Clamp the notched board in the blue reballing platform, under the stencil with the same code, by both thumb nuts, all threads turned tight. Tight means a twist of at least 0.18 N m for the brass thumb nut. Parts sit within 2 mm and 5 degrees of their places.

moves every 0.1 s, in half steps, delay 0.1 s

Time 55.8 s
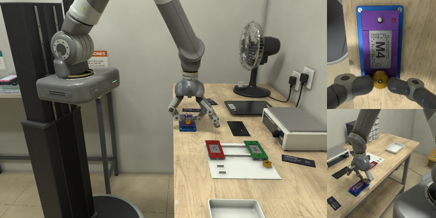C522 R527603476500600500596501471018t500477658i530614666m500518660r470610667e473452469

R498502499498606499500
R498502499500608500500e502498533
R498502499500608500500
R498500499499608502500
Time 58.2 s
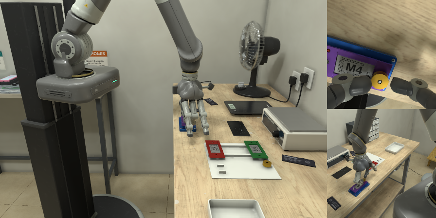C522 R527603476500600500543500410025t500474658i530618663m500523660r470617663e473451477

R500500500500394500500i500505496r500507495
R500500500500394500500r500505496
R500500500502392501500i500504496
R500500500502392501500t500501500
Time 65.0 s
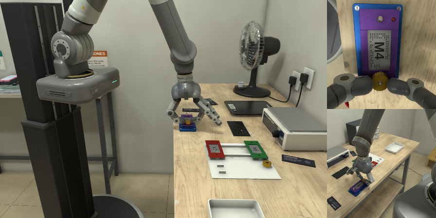C522 R527605476510599498597490477017t500477657i530614666m500518659r470614666e471450471

R500500500499580502500i500492505r500494504
R500500500499580502500i500492505r500493504
R500500500500580500500i500492505r500492505
R500500500500580500500i500492505
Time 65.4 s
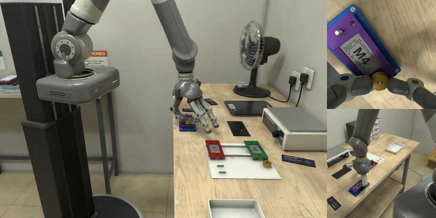C522 R527604476507600493566490426018t500477657i530604672m500518659r470606671e472450481

R500502500499580502500i500492504r500494503
R500502500499580502500
R501502498498580499500e508508528
R503502500498580499500i500497501r500497501
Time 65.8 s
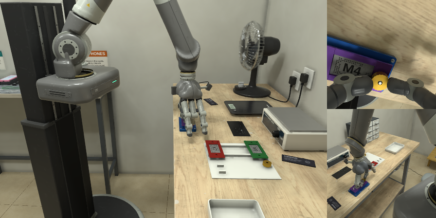C522 R526604476501599490512490401018t500476658i530597675m500518659r470599674e474451489

R503502500500580500500
R503502500502580501500t500514493r500496502
R500502500502574501500
R500502500500548500500
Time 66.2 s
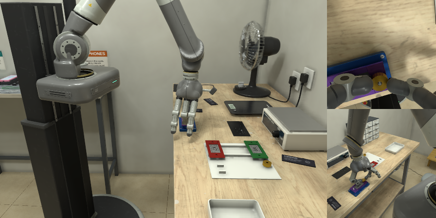C522 R526604476495599491455490411018t500476658i530595676m500517659r470596676e476453494

hold
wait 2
Rt500507496m500489495
Rt500499500m500499500
Rt500498500m500501500
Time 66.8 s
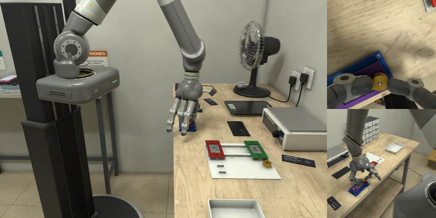C522 R526604476495599491449489415018t500476658i530595676m500518659r470595676e476454495

Rt500497500m500503500
Rt500496500m500504500
Rt500494501i500509496m500507501r500509496
Rt500496500i500519490m500507501r500517491
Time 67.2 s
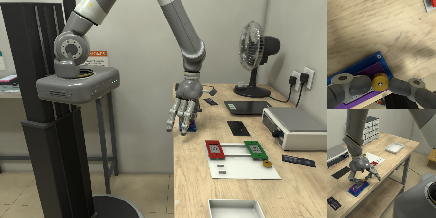C522 R526604476495599491448489415024t500473658i530595676m500521659r470595676e476454495

Rt500499500i500520489m500505501r500517490
Ri500516489r500513491
Ri500512491r500510493
Ri500510492r500511491
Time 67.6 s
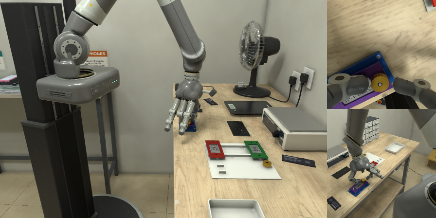C522 R526605476495599491448490415032t500471658i530615665m500526660r470613666e476454494

Ri500507494r500510492
R500498500i500503497
R500496500
R501482498t500501500m500498500
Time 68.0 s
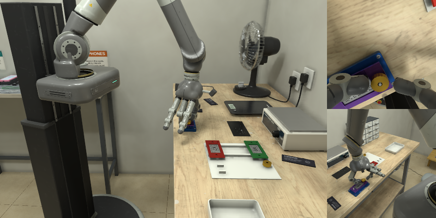C522 R526604476495599491449490415032t500471658i530621660m500526660r470624657e476454494

R503462497500498500500t500503499i500501499m500495498r500497503
R513452485500484500500t500501500i500504496m500498500r500499500
R531458463503462500500i500505496m500501500r500500499
R551472441503442500500m500502501r500502498
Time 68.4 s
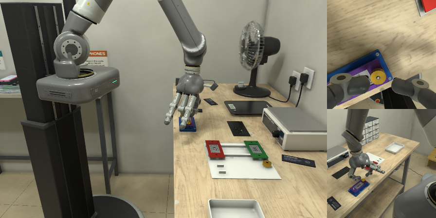C522 R528596473496599491456490411028t500472658i530620661m500524659r470622659e471450491

R563490427503428500500
R564498426504424501500
R565500424504422501500
R566500423504422498500
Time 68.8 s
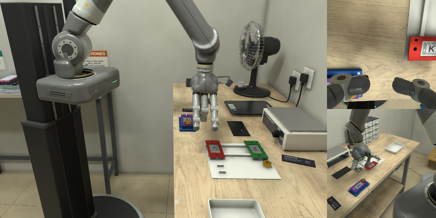C522 R542594458500600492509493401029t500472658i530625657m500525660r470625657e477454477

R566500423504422498500
R568500424504422501500
R568500424503422503500
R569502422503422500500
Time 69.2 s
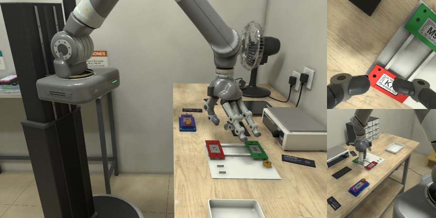C522 R557594441502600497564496423030t500472658i530625657m500525660r470625657e483462461

R566500423503422500500
R566500423502422501500
R568500424500422503500
R564508428500426503500
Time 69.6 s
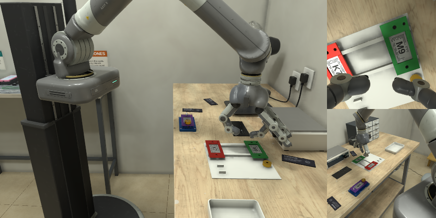C522 R572594424501600500596499473030t500472658i530625657m500525660r470625657e490477447

R558520436500436500500
R541534453500452500500
R522544477498474499500
R509536495
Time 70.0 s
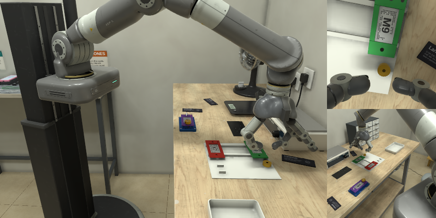C522 R582599412499600501599501515030t500472658i530625657m500525660r470625657e497493440

R503516500
hold
R499498502500500500500
hold
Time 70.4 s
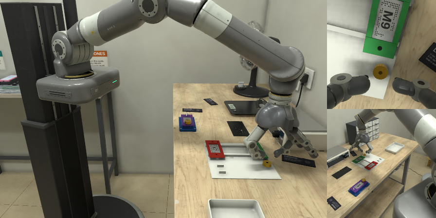C522 R583603411500600500599500516030t500472658i530625657m500525660r470625657e497494440

R500500500
R500506500
R500516500
R500522500
